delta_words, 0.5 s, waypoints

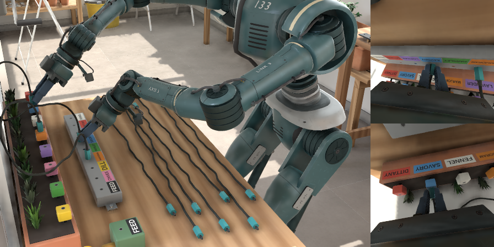R -417 563 1235, -63 71 -31, 44 0 -90, 14. L -279 640 1154, -70 71 -1, 1 0 -100, 14. Base. Camera 688, 0 46 89, 100 0 0

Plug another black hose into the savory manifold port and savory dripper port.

R up 4 away 1 tipaway 0 open 15 L up 3 tipleft 1 open 15 B500500500
